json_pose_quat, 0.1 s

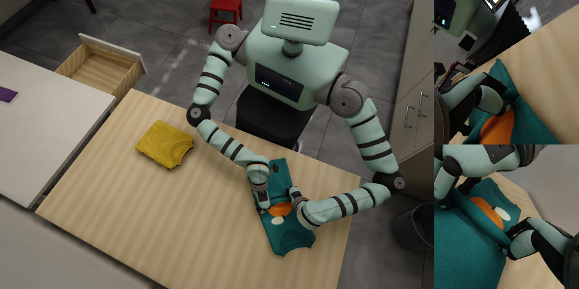R 469 182 16, 0 0 -100, 68 74 0, 2, tips 14 34 103, 18 49 105, 0 48 105. L 379 265 15, 0 0 -100, 68 73 0, 3, tips 13 -34 102, 18 -50 105, 4 -50 104. Base. Camera 739 179 995, -36 -27 -89, -57 82 -2
{"right": {"position": [0.469, 0.182, 0.016], "rotation": [0.002, 0.364, 0.932, 0.000], "gripper": 0.002, "thumb": [0.014, 0.034, 0.103], "index": [0.018, 0.049, 0.105], "middle": [0.000, 0.048, 0.105]}, "left": {"position": [0.379, 0.265, 0.015], "rotation": [0.001, -0.364, -0.931, 0.000], "gripper": 0.003, "thumb": [0.013, -0.034, 0.102], "index": [0.018, -0.050, 0.105], "middle": [0.004, -0.050, 0.104]}, "base": [0.000, 0.000, 0.000]}

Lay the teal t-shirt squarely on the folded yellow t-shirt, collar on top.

{"right": {"position": [0.469, 0.183, 0.023], "rotation": [0.000, 0.364, 0.932, -0.005], "gripper": 0.000, "thumb": [0.019, 0.069, 0.081], "index": [0.016, 0.022, 0.090], "middle": [0.004, 0.036, 0.098]}, "left": {"position": [0.379, 0.265, 0.024], "rotation": [0.001, -0.364, -0.931, -0.001], "gripper": 0.000, "thumb": [0.018, -0.067, 0.081], "index": [0.016, -0.025, 0.091], "middle": [0.004, -0.037, 0.098]}}
